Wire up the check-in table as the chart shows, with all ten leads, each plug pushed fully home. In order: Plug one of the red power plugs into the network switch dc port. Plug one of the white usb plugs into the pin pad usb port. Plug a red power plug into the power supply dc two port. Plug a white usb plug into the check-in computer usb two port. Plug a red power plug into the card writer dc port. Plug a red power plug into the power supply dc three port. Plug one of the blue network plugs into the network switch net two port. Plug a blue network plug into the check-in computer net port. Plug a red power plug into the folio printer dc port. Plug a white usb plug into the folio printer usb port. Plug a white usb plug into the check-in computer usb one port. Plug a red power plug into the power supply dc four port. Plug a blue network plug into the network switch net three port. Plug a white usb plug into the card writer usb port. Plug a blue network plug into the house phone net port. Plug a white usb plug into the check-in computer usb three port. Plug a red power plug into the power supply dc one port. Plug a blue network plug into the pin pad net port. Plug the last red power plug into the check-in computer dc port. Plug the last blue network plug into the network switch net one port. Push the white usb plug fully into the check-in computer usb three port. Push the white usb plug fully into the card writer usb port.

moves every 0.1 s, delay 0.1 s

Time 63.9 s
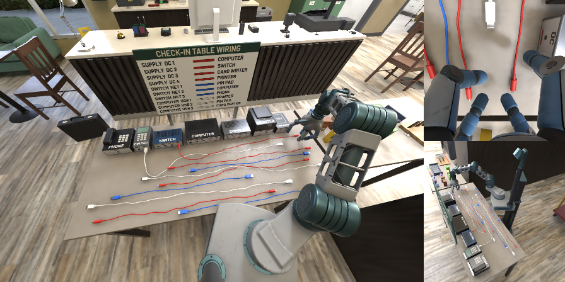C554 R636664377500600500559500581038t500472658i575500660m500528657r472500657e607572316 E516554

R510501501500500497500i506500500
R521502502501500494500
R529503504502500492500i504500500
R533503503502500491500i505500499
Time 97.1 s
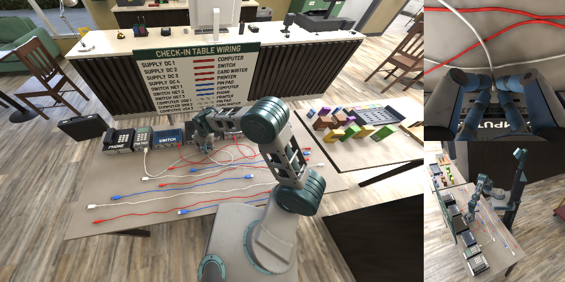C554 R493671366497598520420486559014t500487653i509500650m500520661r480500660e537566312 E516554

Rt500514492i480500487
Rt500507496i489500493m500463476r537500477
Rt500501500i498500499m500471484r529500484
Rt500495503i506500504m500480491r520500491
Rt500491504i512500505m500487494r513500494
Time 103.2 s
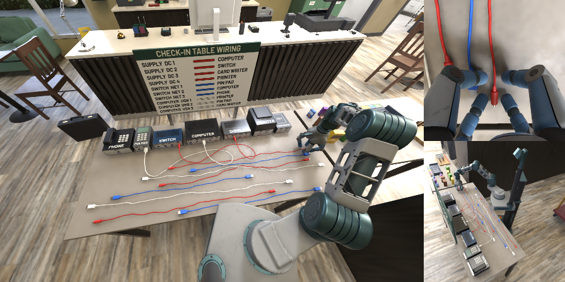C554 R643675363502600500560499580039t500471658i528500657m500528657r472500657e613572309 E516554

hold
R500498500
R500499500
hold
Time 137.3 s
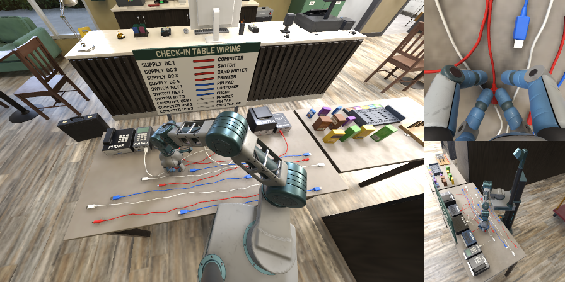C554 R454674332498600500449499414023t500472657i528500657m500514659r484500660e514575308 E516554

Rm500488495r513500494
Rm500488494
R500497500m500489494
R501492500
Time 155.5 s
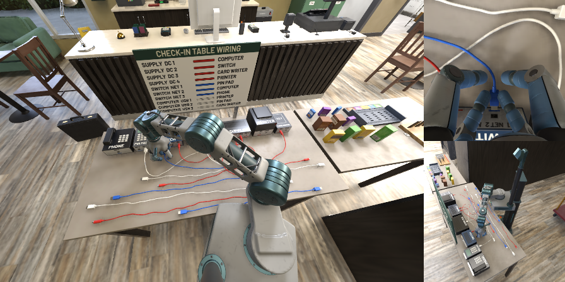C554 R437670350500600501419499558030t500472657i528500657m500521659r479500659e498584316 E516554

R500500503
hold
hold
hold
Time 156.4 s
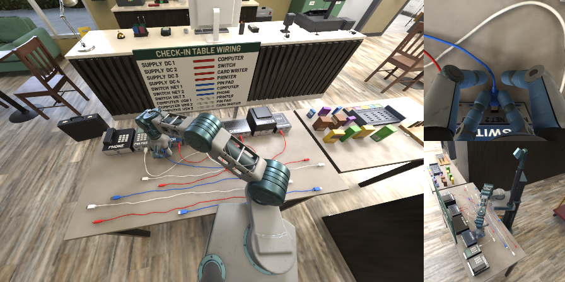C554 R437671354500600502419498559030t500472657i528500657m500521659r479500659e497585318 E516554

R499500503503500500500
R499500502505500501500
R500500501507500502500
R500500501505500501500
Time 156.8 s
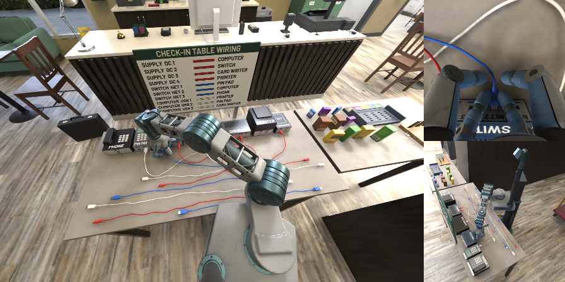C554 R436671355499600507419495559030t500472657i528500657m500521659r479500659e497584316 E516554

Rm500496498r504500498
Rm500494497r506500497
Rm500492496r507500496
Rt500506500i494500500m500496498r504500498
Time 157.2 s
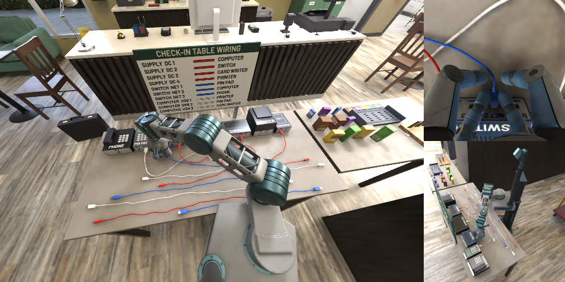C554 R436671355498599510419493558030t500472657i528500657m500521659r479500659e497584315 E516554

Rt500512500i488500500m500497499
R500499502t500512500i488500500r503500499
Rt500500499i498500499m500492497r508500497
R500500503t500503496i492500494m500481491r519500491
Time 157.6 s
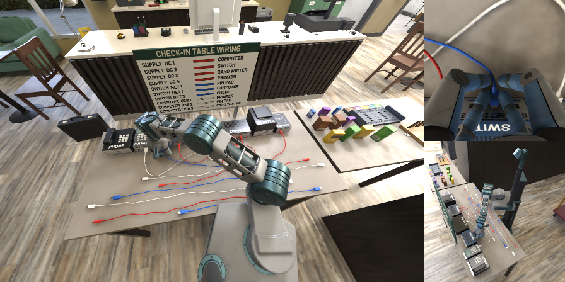C554 R436671355498599510419493558020t500483657i517500657m500521659r478500659e497584315 E516554

Rt500510491i482500486m500470482r530500482
R499500502t500516489i474500481m500463475r537500475
R500500502t500512492i481500486
R500500502t500503498i494500496m500471482r530500482
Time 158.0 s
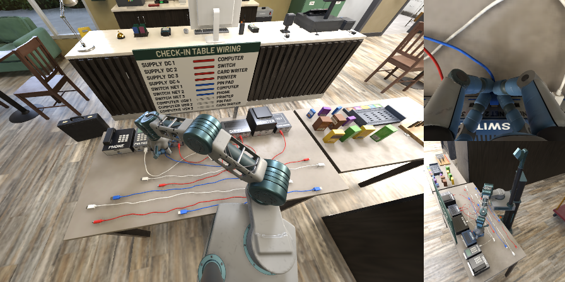C554 R436671356499599510419493558012t500489651i506500648m500519658r480500658e497584315 E516554

R500500503t500497502i503500502m500479489r521500489
Rt500491505i511500506m500488495r512500495
R499500504501500500500t500489505i515500507m500494497r507500497
R499500505t500495502i507500503m500488494r513500494
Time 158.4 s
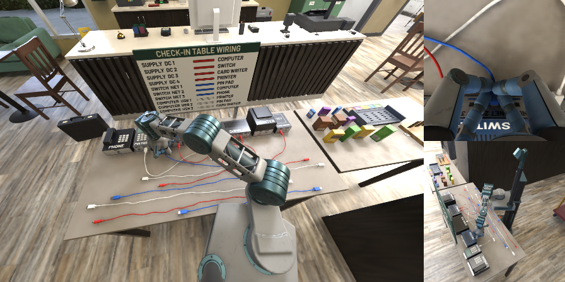C554 R436671356499599510419493558019t500483654i512500652m500520658r479500658e496584316 E516554

R499500507502500501500t500508496i490500494m500475486r526500486
R499500508t500518490i474500484m500463476r537500476
R499500509503501501500t500516491i477500485m500463476r537500476
R499500511503501501500i485500490m500463475
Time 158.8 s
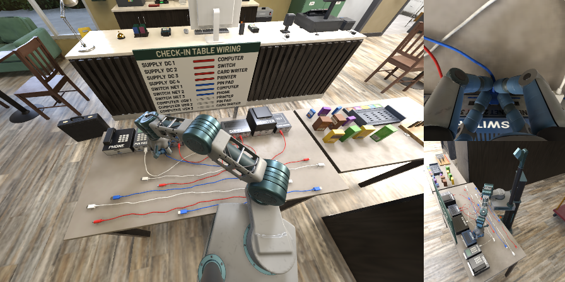C554 R436671357498599513419491558012t500488651i506500648m500519658r480500658e496584316 E516554

R499500510i487500491r537500475
R499499507
R500499503502500501500
R501500498503500501500
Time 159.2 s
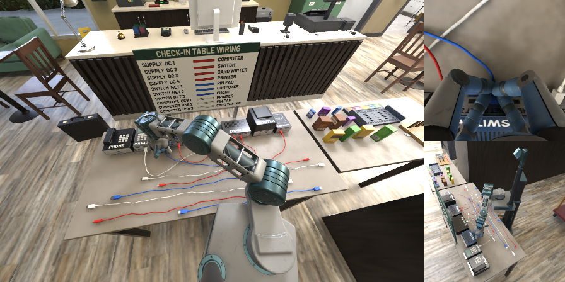C554 R436671358498599514419490558012t500489651i506500648m500519658r480500658e496584315 E516554

R501499497
hold
hold
R501499499501500500500t500508496i488500492m500464476r536500476
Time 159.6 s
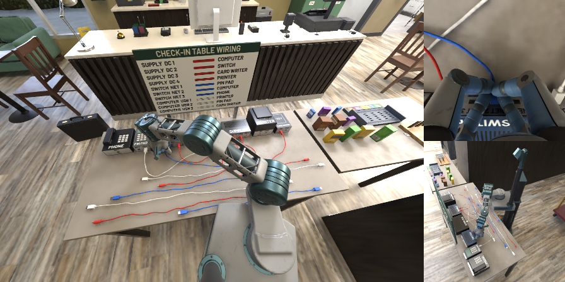C554 R436671357497599516419489558012t500488651i506500648m500519658r480500658e497583314 E516554

R501499498t500502500i496500498m500475485r526500485
R501499498502500500500t500491504i511500506m500495495r506500495
R501499497503500501500t500485506i521500509m500507499r493500499e503500495
R501498496503500501500t500486505i522500508m500509499r492500499e505500494
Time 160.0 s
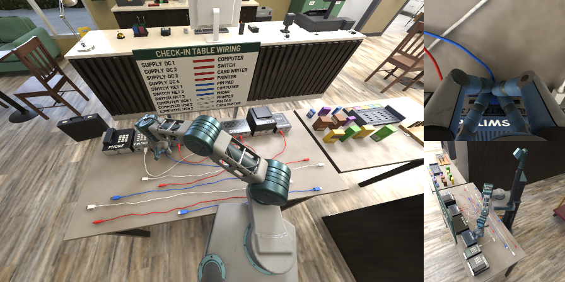C554 R436671356497598519419487557022t500481654i514500652m500522657r478500658e498583312 E516554

R501495495503501501500i520500506m500508500r493500500
R501491493i507500502
R504487490i501500500m500501500r499500500
R516487486m500499500
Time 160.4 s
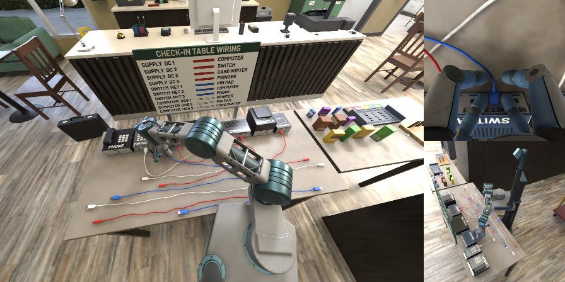C554 R436668354496598521420484557038t500473657i530500658m500529657r471500657e500580310 E516554

R528490482i498500500r501500500
R539494480499504499500
R547498480498508499500
R554500484498514499500
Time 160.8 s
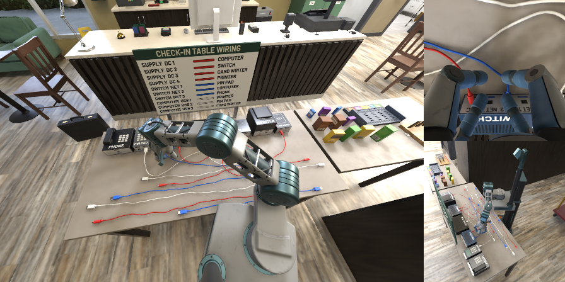C554 R449665347497598521422485560037t500473657i528500658m500528657r472500657e513572305 E516554

R558500488497519500500
R559500492496520500500
R560500496496520500500
R560500498496521500500e541489494
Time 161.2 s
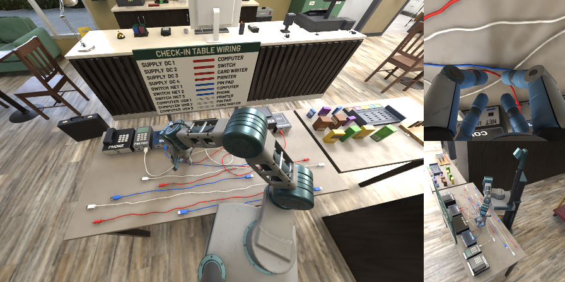C554 R474665342502598518440487579037t500472657i528500658m500528657r472500657e530564301 E516554

R560499498496521500500
R560499498497521500500
R560500498497520500500
R560500498497520501500
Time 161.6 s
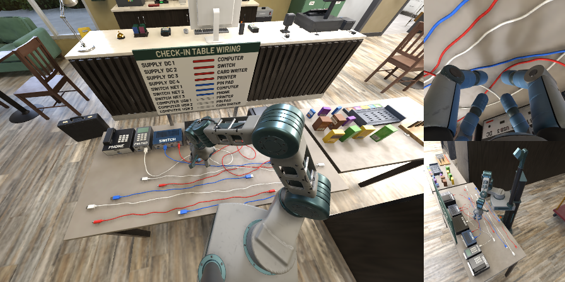C554 R502665341506599512470490595037t500472657i528500658m500528657r472500657e547560298 E516554

R561499499497521501500
R561499499497521501500
R560500499497520501500
R560500499497520502500
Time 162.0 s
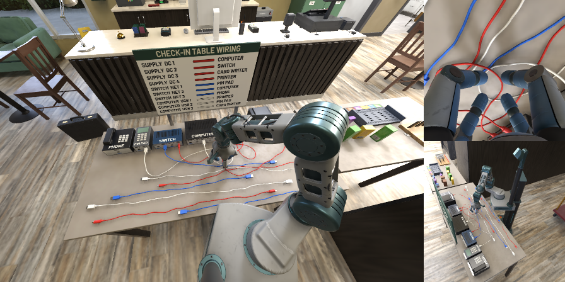C554 R525665340506600507497493600037t500472657i528500658m500528657r472500657e562555293 E516554

R561500499498520502500
R561499499498520502500
R561499499498520502500
R559500499498519502500
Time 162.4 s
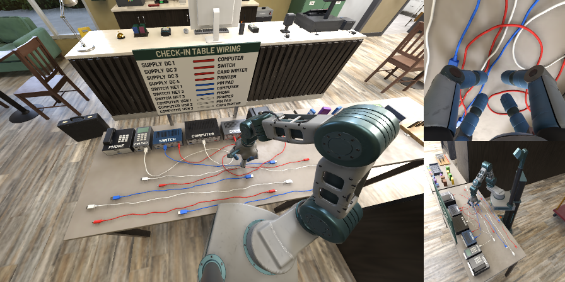C554 R551665339504600503526496596037t500472657i528500658m500528657r472500657e576553288 E516554

R555500499499518502500e525500489
R548500499499516502500e522501490
R540499499499514501500e517502492
R530499500499510501500
